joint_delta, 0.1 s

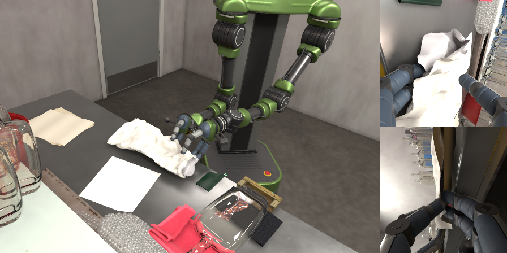R joints 43 -17 113 150 -41 29, 487 -494 774, 91 -42 0, -6 -13 -99, 0, tips 0 -6 146, 12 5 147, -12 4 148. L joints -51 44 55 104 -2 76, 618 -453 803, 52 -69 -50, 30 -40 87, 39, tips 0 29 145, 12 -28 147, -12 -28 146. Torso joints 335. Camera 1350 -570 1403, -83 13 -55, 11 99 7

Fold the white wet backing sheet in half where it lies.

R498501499501501498501t500513494i500490495m500489495 L500500500482500518501t500500500i500500500m500500500
